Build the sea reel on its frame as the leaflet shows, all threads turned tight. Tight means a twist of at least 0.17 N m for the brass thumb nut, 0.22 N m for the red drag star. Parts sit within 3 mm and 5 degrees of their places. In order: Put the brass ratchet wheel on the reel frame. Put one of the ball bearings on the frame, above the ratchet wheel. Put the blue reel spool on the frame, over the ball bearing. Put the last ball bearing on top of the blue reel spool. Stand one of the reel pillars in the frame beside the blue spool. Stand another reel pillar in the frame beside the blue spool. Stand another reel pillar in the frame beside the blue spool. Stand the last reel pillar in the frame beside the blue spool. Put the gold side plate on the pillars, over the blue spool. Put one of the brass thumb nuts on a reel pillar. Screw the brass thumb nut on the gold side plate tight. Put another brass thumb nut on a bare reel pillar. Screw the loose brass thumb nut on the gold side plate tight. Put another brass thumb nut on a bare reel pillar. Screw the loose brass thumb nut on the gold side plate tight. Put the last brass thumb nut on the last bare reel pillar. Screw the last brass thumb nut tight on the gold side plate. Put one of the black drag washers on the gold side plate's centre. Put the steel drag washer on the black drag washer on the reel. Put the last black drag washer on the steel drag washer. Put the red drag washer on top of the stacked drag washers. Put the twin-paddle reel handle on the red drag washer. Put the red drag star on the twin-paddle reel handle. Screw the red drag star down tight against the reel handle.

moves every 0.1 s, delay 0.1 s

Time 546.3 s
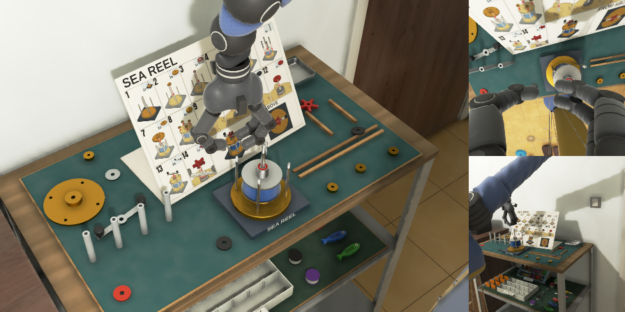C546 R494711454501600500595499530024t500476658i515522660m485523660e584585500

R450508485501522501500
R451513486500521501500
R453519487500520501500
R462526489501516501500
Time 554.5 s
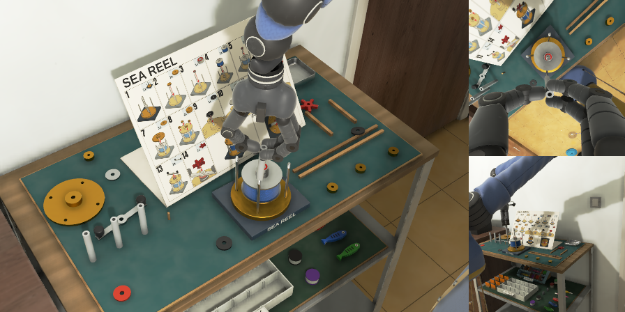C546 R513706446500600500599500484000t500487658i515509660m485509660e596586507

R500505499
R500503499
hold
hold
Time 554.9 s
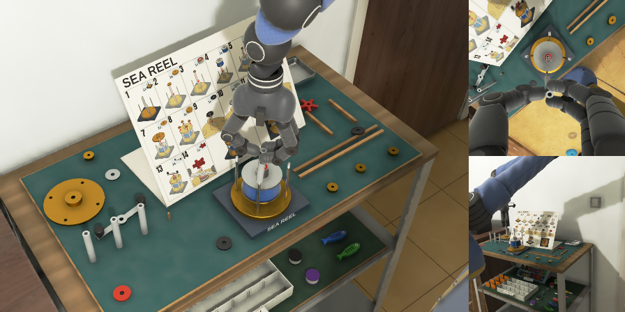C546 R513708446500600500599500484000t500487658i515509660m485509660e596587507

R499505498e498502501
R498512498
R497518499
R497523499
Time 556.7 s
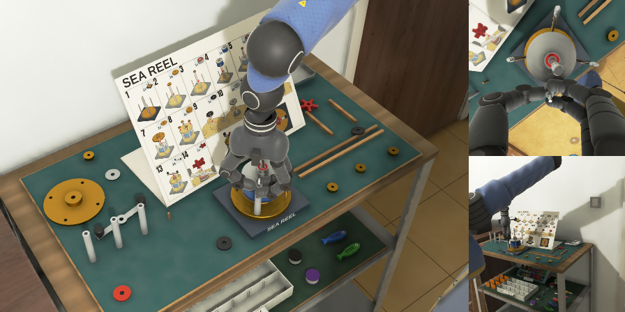C546 R512732446500600500599500484000t500487658i515509660m485509660e586602510

R500490499t500490501i500512500m500512500
R500484498t500489502i500513501m500513501
R500479498t500493500i500510500m500510500
R499477498i500505500m500505500
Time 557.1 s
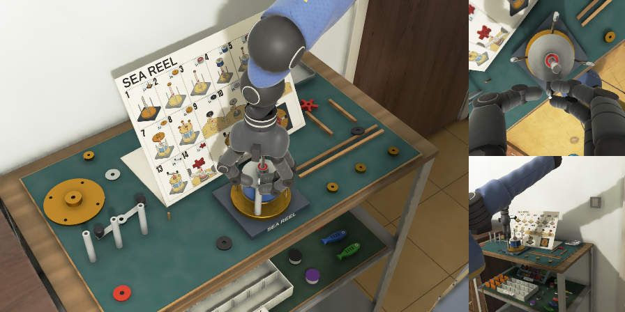C546 R512728446500600500599500484019t500478660i515520660m485520660e588599510

R491481497500501500500t500499499
R481487496500503500500e491494492
R468493494500505500500e479498488
R457497492500507500500e469502484
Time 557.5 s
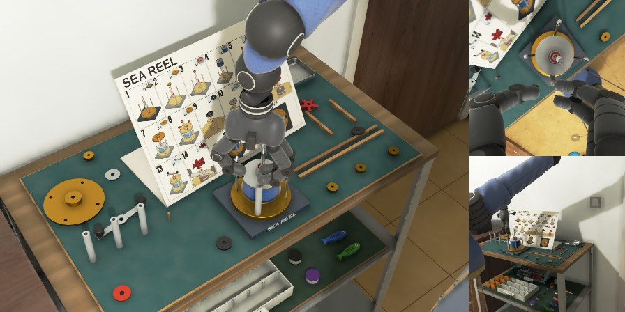C546 R506721446500600500598500481024t500476658i515523660m485523660e584595506

R451500491500507500500
R450502491500507500500
R450503492500508501500
R450505492501508501500
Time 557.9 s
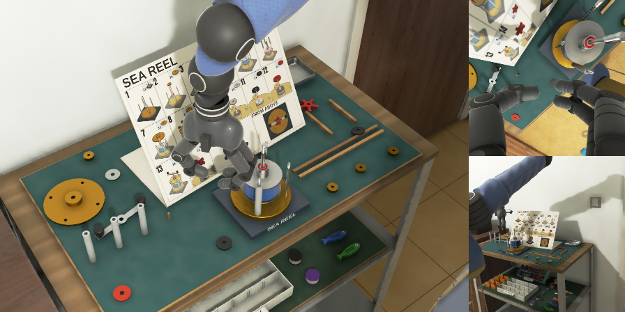C546 R485722443501600499595499470024t500476659i515523660m485523660e568598498

R450506491501508501500
R451507491501508501500e464512475
R455508492500507501500e468512477
R462509493500506501500
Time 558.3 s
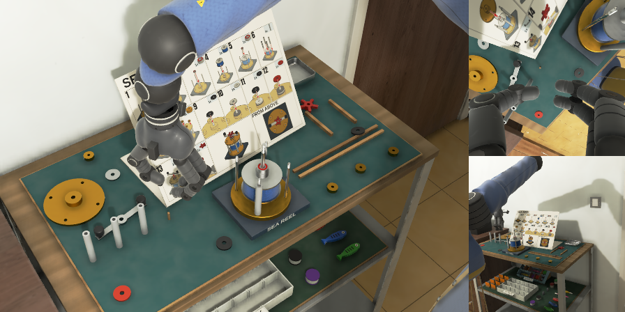C546 R464725440501600500591499459024t500476659i515523660m485523660e552603487

R472510495501504501500
R482511497501503501500
R491510498
R498509498
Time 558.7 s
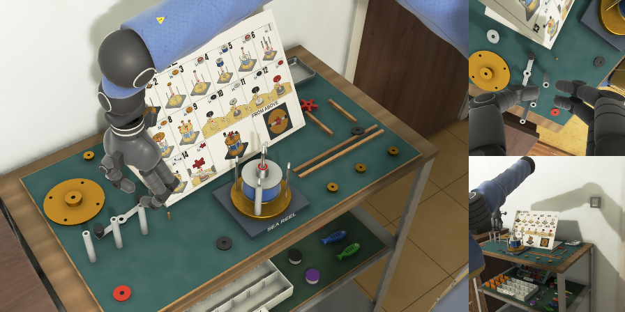C546 R453730439501600500589499454024t500476659i515523660m485523660e545608483

R500506498
R500503499
hold
hold
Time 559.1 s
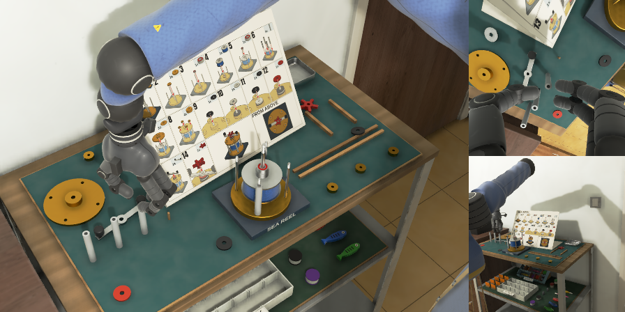C546 R452732438501600500589499454024t500476659i515523660m485523660e545609483

R500499498
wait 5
R500500499
R500503499
R500505499
R500505498
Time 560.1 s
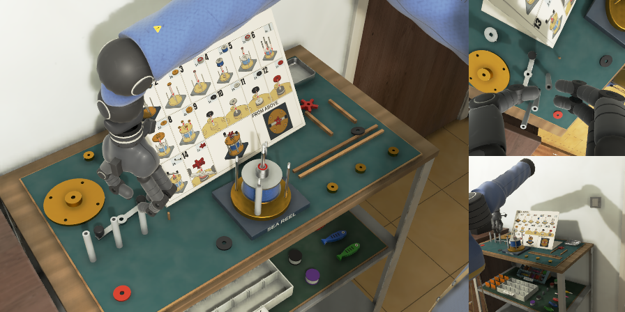C546 R452733439500600500589500454024t500476659i515523660m485523660e545610483

R501504498500500501500
R501504498
R501505499
R500505499
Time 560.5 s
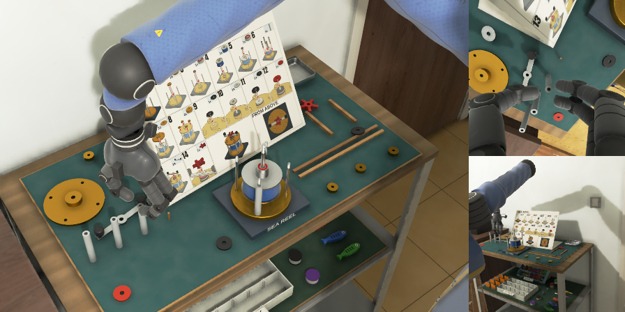C546 R452735438500600500589500454024t500476659i515523660m485523660e545611484

R500505498
R500505498
R500505499
R500503499
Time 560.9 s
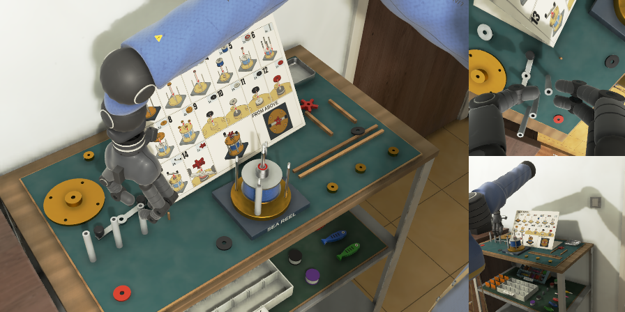C546 R452739438500600500589500454024t500476659i515523660m485523660e544613484

hold
hold
R500499498t500503500i500498500m500498500
Rt500506500i500495500m500495500
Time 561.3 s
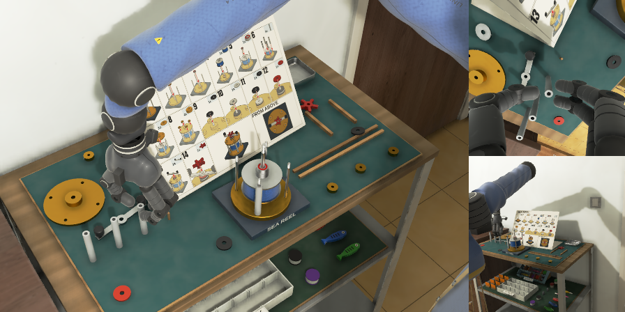C546 R452739438500600500589500454023t500476659i515522660m485523660e544614484

hold
Rt500504500i500495500m500495500
Rt500503500i500495500m500495500
Ri500495500m500495500
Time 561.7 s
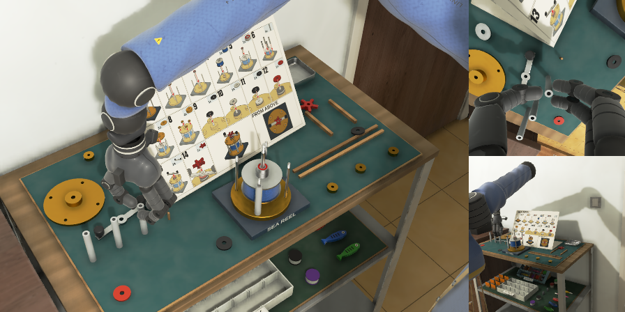C546 R452739438500600500589500454012t500482659i515517660m485517660e544614484

Rt500503500i500495500m500495500
Rt500503500i500495500m500495500
Rt500504500i500495500m500495500
Rt500504500i500495500m500495500
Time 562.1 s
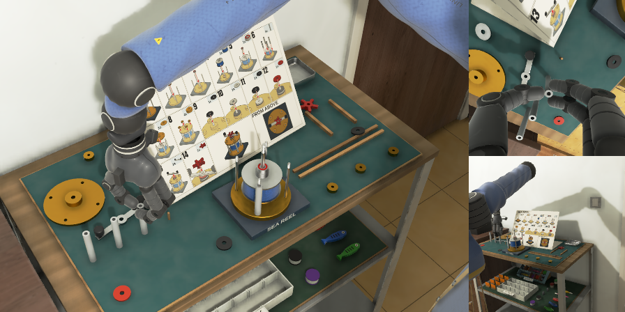C546 R452739438500600500589500454004t500485659i515511660m485511660e544614484

Rt500500499i500499500m500500499
Rt500501498i500499498m500500499
Ri500499498
R500493499t500502499i500498499m500498500
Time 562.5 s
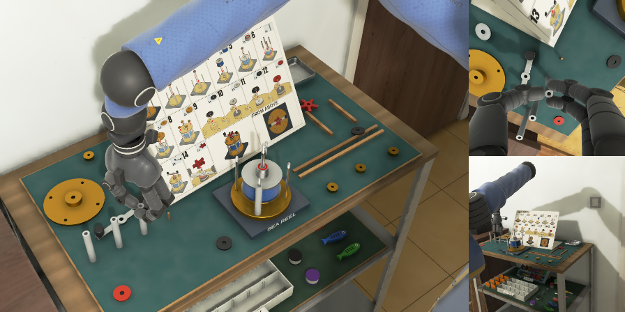C546 R452739438500600500589500454001t500486658i515510660m485510659e544614484

R500485499
R501478499500501500500
R504475500500503499500t500502499
R513473505500509499500i500498499e512485505
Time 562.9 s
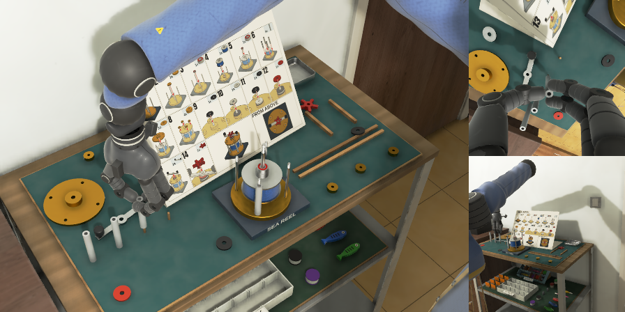C546 R453731439500600500588500452000t500487658i515510660m485508660e546609484

R523471510500516500500
R531469515500523500500e530482520
R537471518500527500500e534475518
R540472519500529500500e538477520
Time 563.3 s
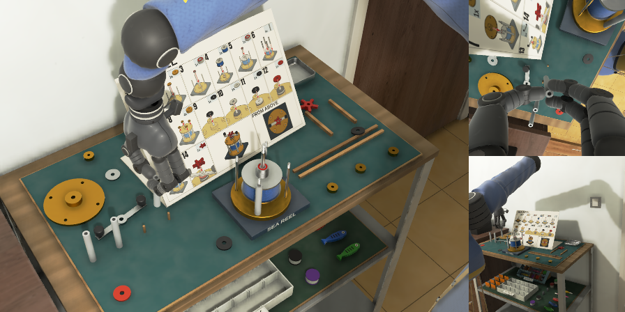C546 R465719445499600500569501427000t500487658i515510660m485508660e559600492

R541473519500530499500e539480520
R540473519500530499500e539476515
R540472519500530499500e540479515
R540473518499530499500e541487517
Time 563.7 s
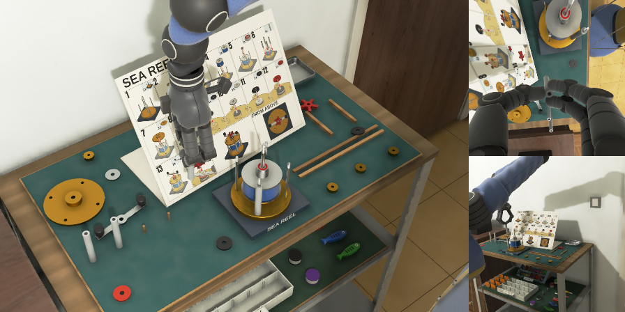C546 R483708453499600501531501405000t500487658i515510660m485508660e577590499

R539476518499529499500e542480511
R534480516500525499500e537479506
R529485513500521499500e530489508
R520495509500516499500
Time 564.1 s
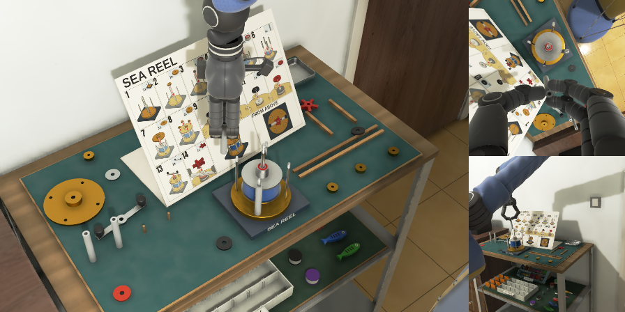C546 R498700460499600500493500400000t500487658i515510660m485508660e594582503

R513503506500510499500
R506507502500505499500
R502508499
R500506498500500499500
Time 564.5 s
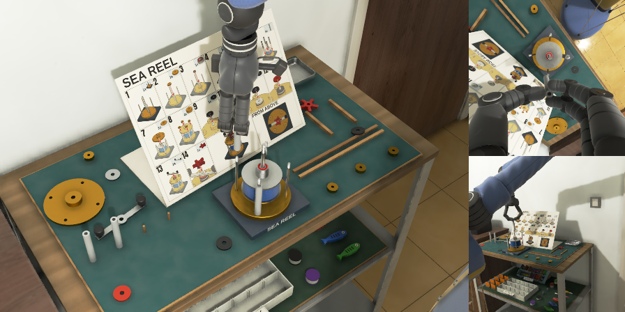C546 R501702463500600500483500401000t500487658i515510660m485508660e597585506

R500503498
hold
hold
hold
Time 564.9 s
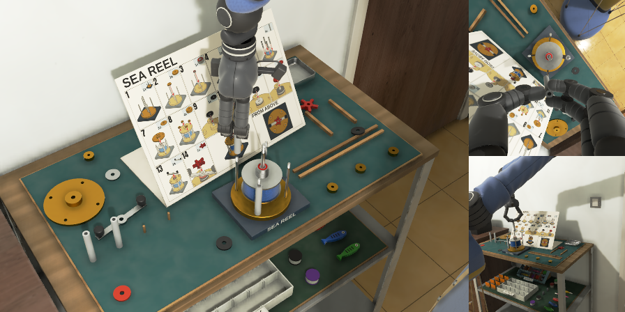C546 R502703462500600500484500401000t500487658i515510660m485508660e596585506

hold
R500499498
hold
hold
R500499499
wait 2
R500500497
R500501496
R500502495
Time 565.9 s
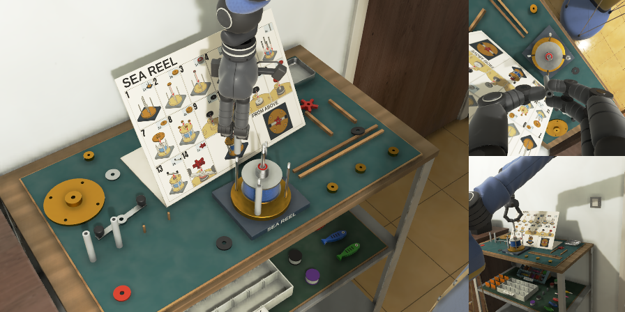C546 R502704462500600500484500401000t500487658i515510660m485508660e596586506

R500503495
hold
R500502498
R500503498
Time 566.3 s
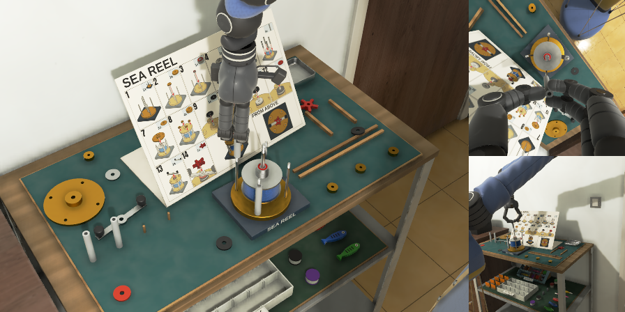C546 R501705461500600500484500401000t500487658i515510660m485508660e595586506

R500505498
R500504498
R500502499
hold
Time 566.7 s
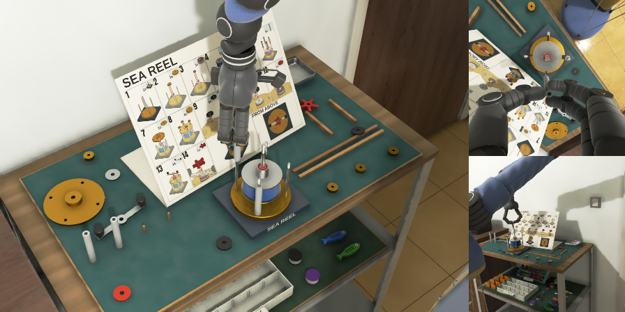C546 R501708461500600500484500401000t500487658i515510660m485508660e594588507

R500499498500500501500
hold
hold
R500503500
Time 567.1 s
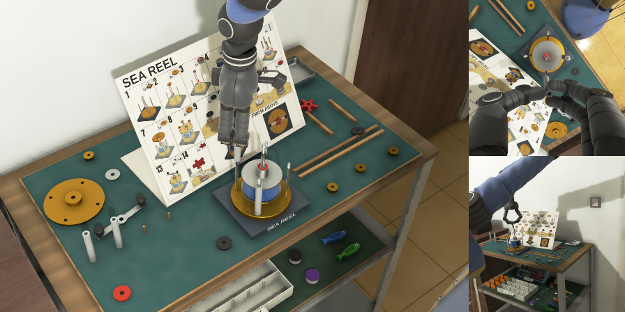C546 R502708461500600500484500401000t500487658i515510660m485508660e595588507

R500508501
R500514502e496507502
R500517502e496509503
R500522500
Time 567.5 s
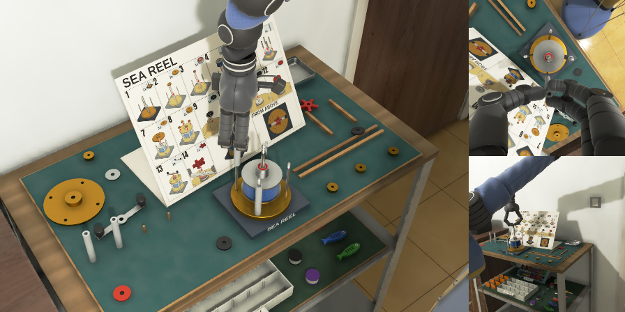C546 R501713462500600500484500401000t500487658i515510660m485508660e594590508

R501526500
R500528499
R500527499
R500522498
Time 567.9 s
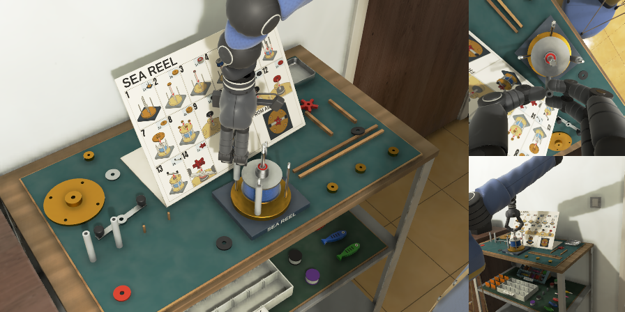C546 R502726463500600500484500401000t500487658i515510660m485508660e590598511

R500516498e494510502
R500511498
R500507499
R500504499
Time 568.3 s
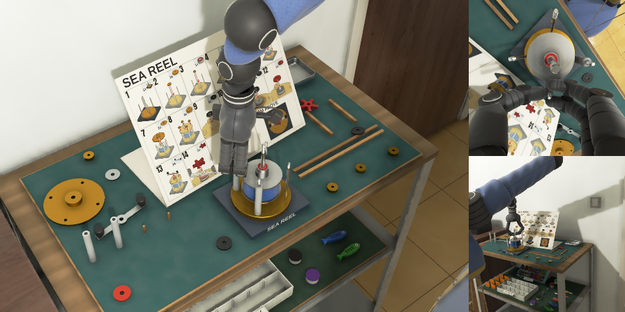C546 R502732463500600500484500401000t500487658i515510660m485508660e588601511

R500502499
hold
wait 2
Rt500501500i500499500m500501500
R500497498t500496500i500505500m500506500
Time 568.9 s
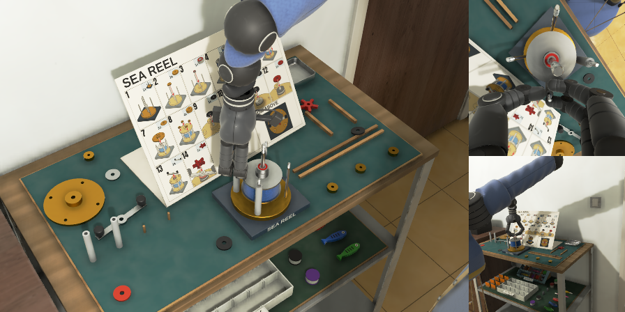C546 R502732463500600500484500401000t500487658i515510660m485508660e588602512

R500490498t500491500i500511500m500512500
R500483499t500490501i500512500m500513501
R500478499
R499477498501501499500m500505500
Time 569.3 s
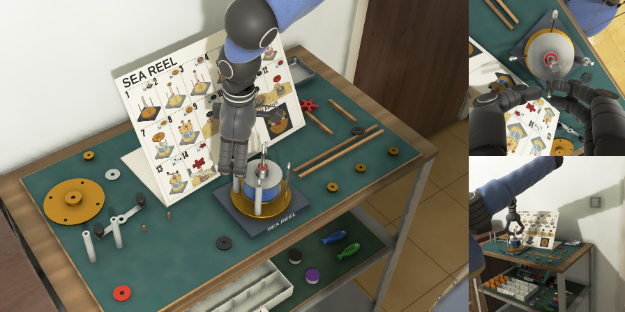C546 R501729463499600500484500401016t500479658i515518660m485518660e589600511

R492480493501505499500e495489492
R482486487500511500500t500499500e485495489
R470492481500518500500e473502487
R462496476500524500500e463508484
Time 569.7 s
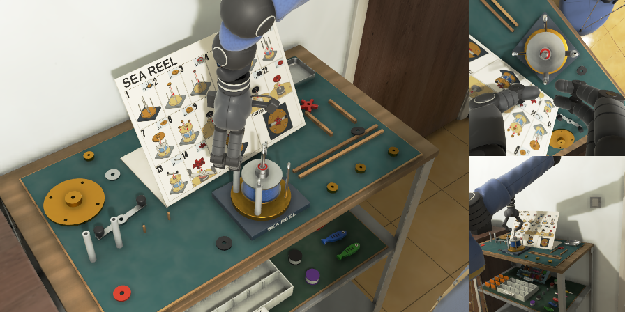C546 R496721459500600500472500404024t500476659i515522660m485523660e584596506

R457500473500527500500e458512481
R456502472500528500500e458515480
R456502472500528501500e458516478
R456502471500528501500e459517477
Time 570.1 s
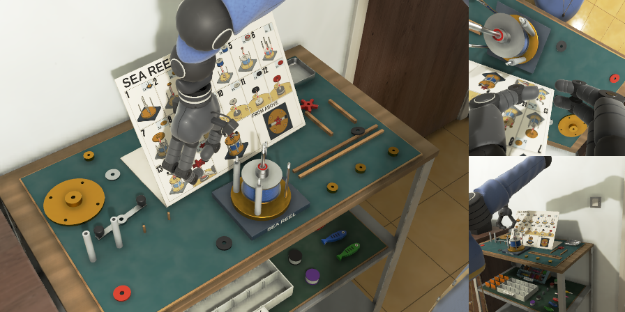C546 R478721449501600500437501423024t500476659i515522660m485523660e565601497

R456503471500528501500e460507470
R455504471500528501500e460501464
R455503472501528501500e462507466
R456503472501528501500e463517469
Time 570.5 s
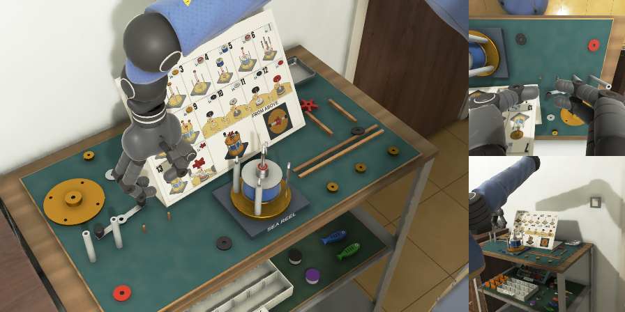C546 R461723439501600500413501451024t500476659i515523660m485523660e552602486

R456504472500528501500e464514465
R457505473500527501500e466507460
R461506475501524501500e469511463
R466508478501521501500e474519471
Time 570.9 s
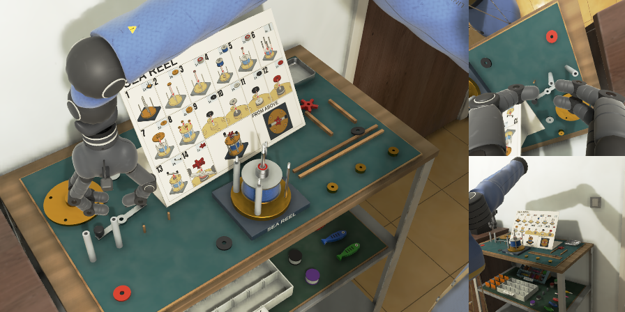C546 R439725426501600500400501495024t500476659i515523660m485523660e533608467

R475510484500516501500e480521480
R484511490500510501500e487517488
R493510495500505502500
R499508498
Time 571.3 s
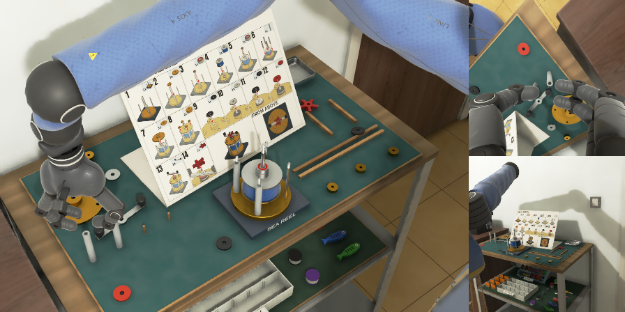C546 R429730420501600500401501516024t500476659i515523660m485523660e527614460

R502505500
R501503500
hold
hold
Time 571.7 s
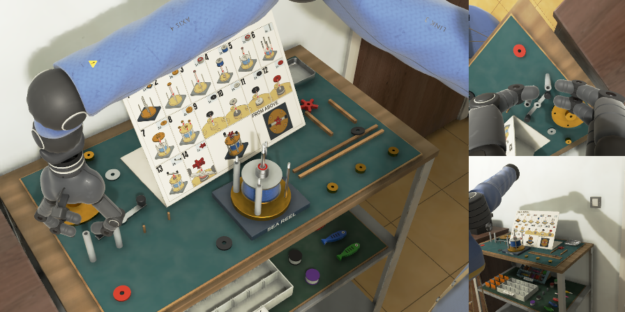C546 R429733420500600500401500516024t500476659i515523660m485523660e527616461

hold
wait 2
R502499500
hold
hold
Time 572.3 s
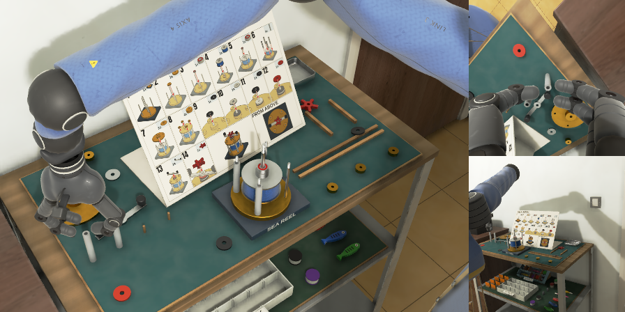C546 R429733420500600500401500516024t500476659i515523660m485523660e527616462

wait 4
R501500500
R501502500
R501504499
R501505499
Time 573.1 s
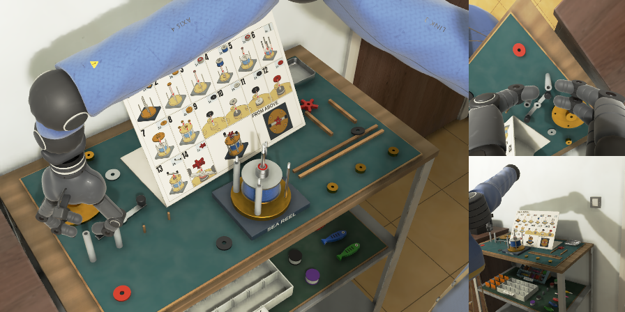C546 R430734421500600500401500516024t500476659i515523660m485523660e527616462

R501505499
R501504499
R501504499
R501504499
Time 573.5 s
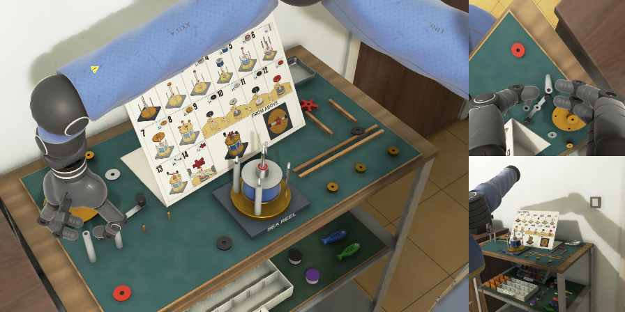C546 R430736420500600500401500516024t500476659i515523660m485523660e526618462

R500505499
R500505500
R501505500
R501503499
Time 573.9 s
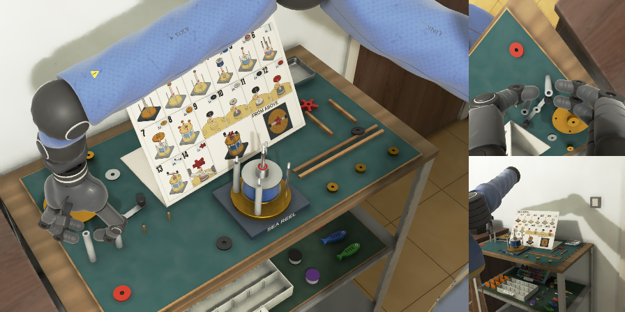C546 R430739421500600500401500516024t500476659i515523660m485523660e526619462

hold
R501499499
hold
Rt500502500i500499500m500499500
Rt500506500i500495500m500495500
hold
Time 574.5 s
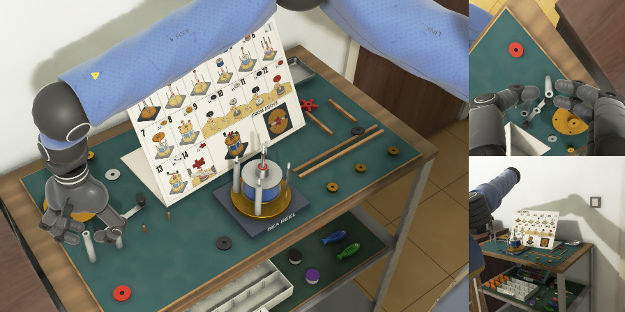C546 R430739420500600500401500516021t500478659i515521660m485522660e526620462

Ri500495500m500495500
Rt500503500i500495500m500495500
Rt500503500i500495500m500495500
Rt500503500i500495500m500495500
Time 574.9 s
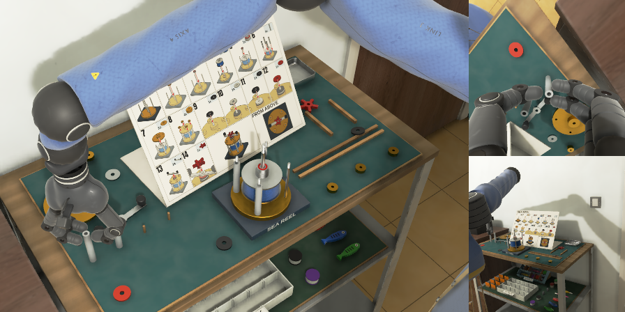C546 R430739420500600500401500516010t500483659i515515660m485515660e526620462

Rt500504500i500495500m500495500
Rt500504500i500495500m500495500
Rt500504500i500495500m500495500
Rt500501499m500495500
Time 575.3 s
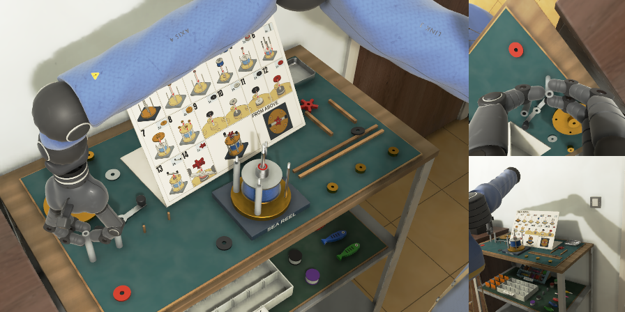C546 R430739420500600500401500516001t500487659i515510661m485510660e526620462

Rt500501498i500499499m500500499
Rm500500499
R501494499t500504498i500498498m500499498
R501486499m500498499e499491494
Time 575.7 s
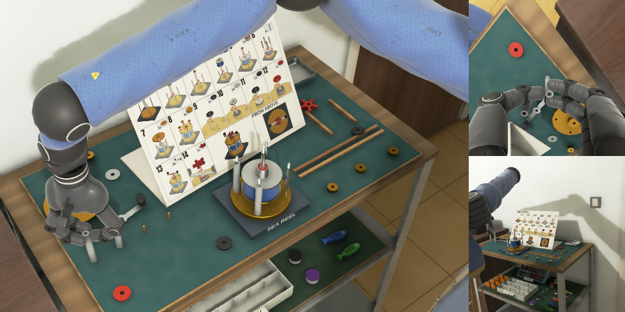C546 R430739420500600500401500516000t500487658i515509660m485509660e526620462

R500474499t500503499
R500462499501500500500
R503456501
R507454503500500499500e509472497
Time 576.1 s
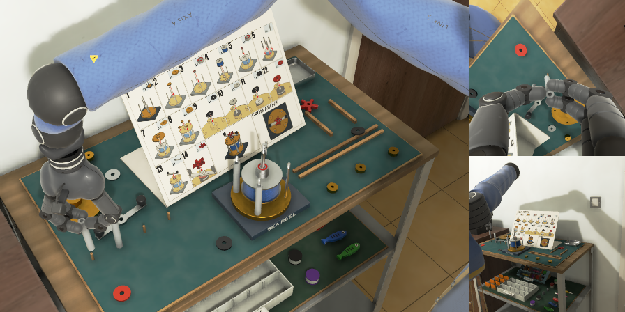C546 R430725421500600501401499516000t500488658i515509660m485509660e529611461

R517462509e517464502
R528472515e525468515
R538482522e530479529
R544487526e534487538
